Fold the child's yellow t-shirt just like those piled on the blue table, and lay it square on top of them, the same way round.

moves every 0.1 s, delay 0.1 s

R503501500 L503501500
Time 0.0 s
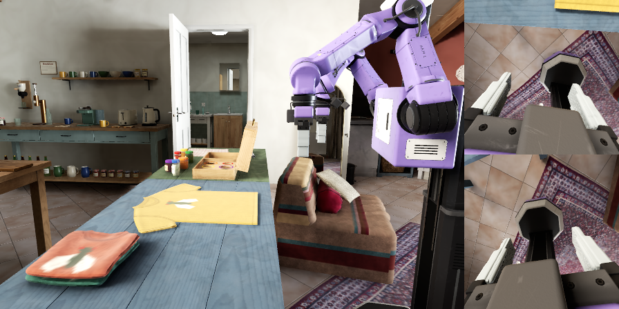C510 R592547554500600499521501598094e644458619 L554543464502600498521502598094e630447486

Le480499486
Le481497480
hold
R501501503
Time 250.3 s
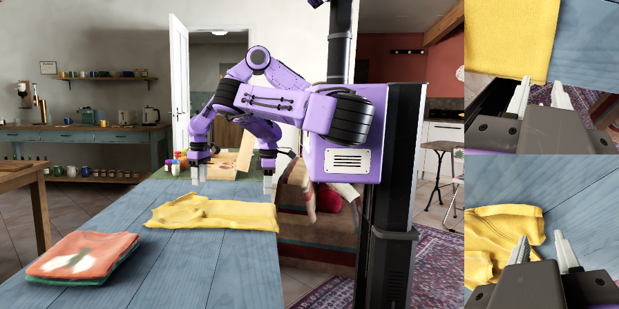C510 R471587539500600500545500589042e530470547 L536591521500600499508501600036e507503451

R502521498 L502516500
R502522498 L502517500
R502522498 L501517500499500501500
R502521499 L501517500
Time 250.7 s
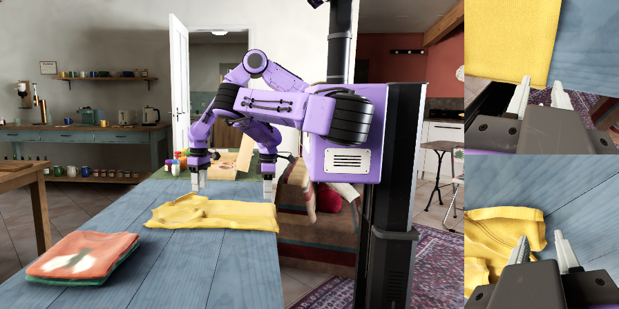C510 R471593538500600500545500589042e527473546 L536595521500600499508501600036e507506452

R502520499 L501516499
R502517499 L501514499
R502515499 L501511500e497513497
R502510499 L501508500e497512497
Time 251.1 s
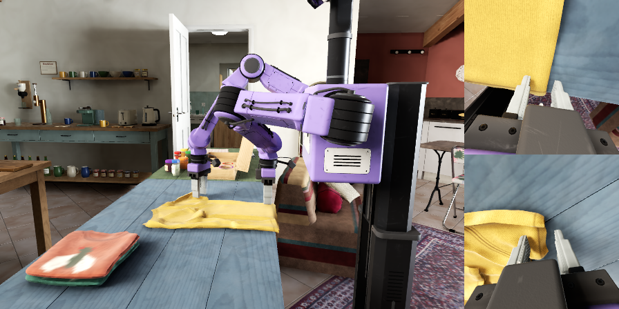C510 R471600538500600500545500589042e524477545 L536600521500600498508502600036e507508454

Le497508496
hold
hold
hold
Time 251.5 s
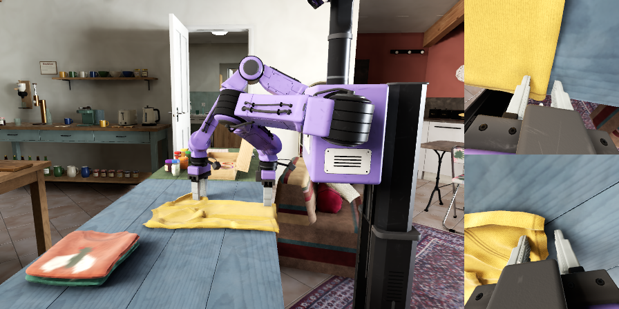C510 R471601538500600500545500589042e524478545 L536601521499600498508502600036e507510454

hold
R501503498500499500495 L501502498500500500495
R500503496 L501502496
R499503495500499500495 L501503495501500500495
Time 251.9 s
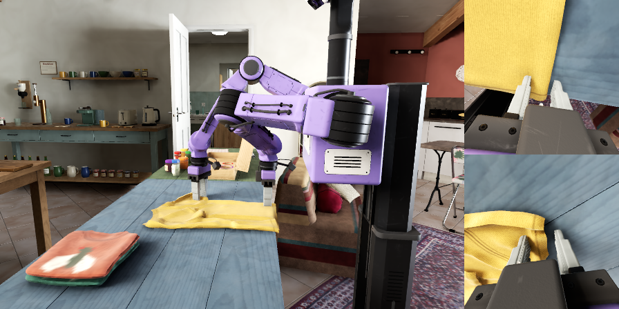C510 R471601538500600500545500589040e524478545 L536601521499600498508502600031e507510454

R499502494500500500495 L500503494
R499502494500500500495 L500503493500500500495
R500502495500500500495 L500503493
R500502496500500499495 L500503495500500500495
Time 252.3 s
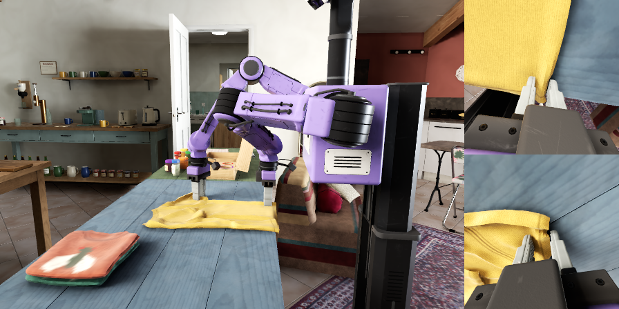C510 R471601536499600500545501589029e524479544 L536601520499600498508502600021e507509452

R501502498500500499495
R501503499500500499495 L500503499500500500495
R502503500500500500495
R502503500500500500495 L501503500500500500497
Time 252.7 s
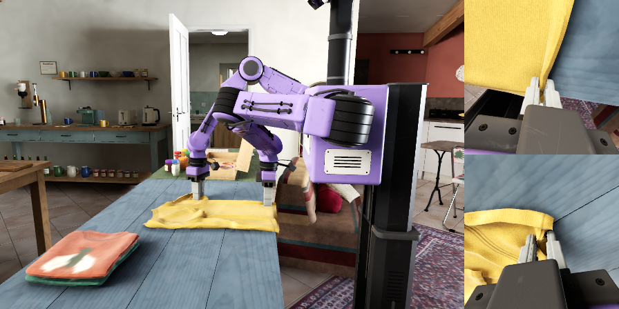C510 R470601535500600500545501589019e523479544 L536601519499600498508502600011e506509452

R502503501500500500495
R502503501501500500495 L501503501500500500497
R502503501501500500497
R502503501501500500497
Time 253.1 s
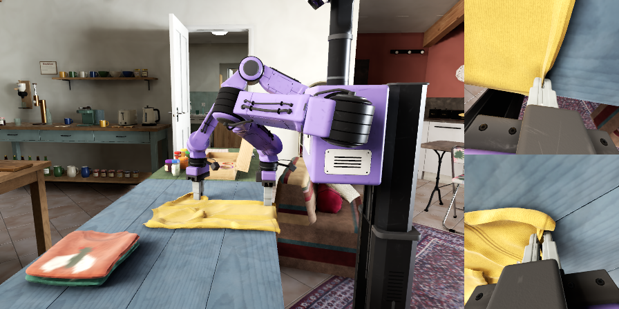C510 R470601535499600499545501589009e523479544 L536601519499600498508502600003e506509452

R502503501500500499500
R502503501500500499497
hold
hold
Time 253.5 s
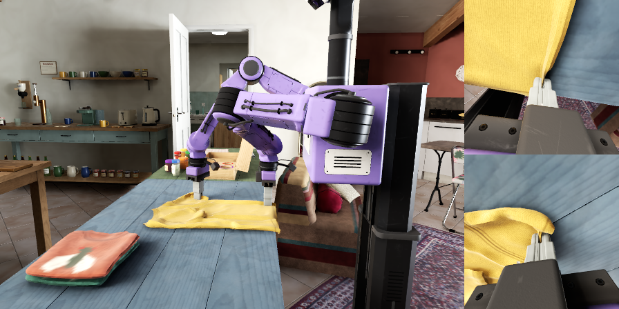C510 R470601535500600500545500589003e523479544 L536601519499600498508502600003e506509452

R502503501500500500505
hold
R502499501 L501501500501500500500
R502493500501500500500 L501497500502500500500
